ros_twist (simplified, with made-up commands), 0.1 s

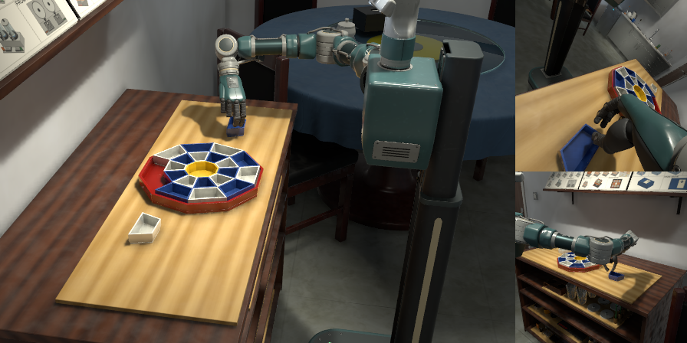R 477 -341 68, 1 0 -100, -37 93 0, 14, tips 15 33 125, 24 61 125, 6 61 125, -10 40 66, -22 39 60. Base. Camera 168 1489 944, 11 -86 -49, -99 -15 3

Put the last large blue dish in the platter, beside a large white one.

twist: {linear: {x: -0.003, y: 0.002, z: -0.029}, angular: {x: 0.00, y: 0.00, z: 0.00}}
gripper: {position: 0.013}
thumb: {thumb_x: 0.000, thumb_y: 0.000, thumb_z: 0.000}
index: {index_x: 0.000, index_y: 0.000, index_z: 0.000}
middle: {middle_x: 0.000, middle_y: 0.000, middle_z: 0.000}
ring: {ring_x: 0.000, ring_y: 0.000, ring_z: 0.000}
little: {little_x: 0.000, little_y: 0.000, little_z: 0.000}
cmd_vel: {linear: {x: 0.000, y: 0.000}, angular: {z: 0.00}}
